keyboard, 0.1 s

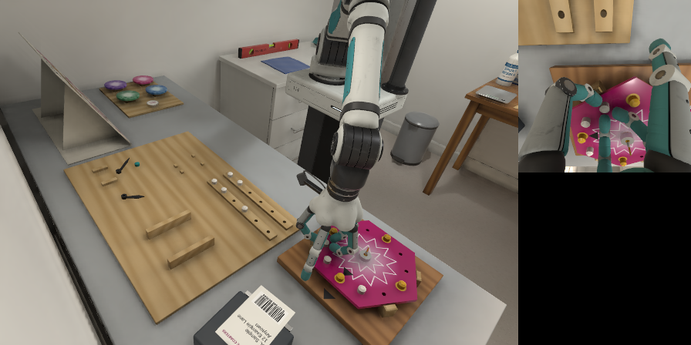R 190 525 454, 0 100 0, 97 0 -24, 24, tips 0 -20 132, 96 -31 142, 11 16 132, -12 17 132, -96 -31 141. Base. Camera 1378, 5 60 80, 100 -8 0

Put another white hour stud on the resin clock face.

> a1 r5 w1 index 5 -1 -4 little -5 -2 -3
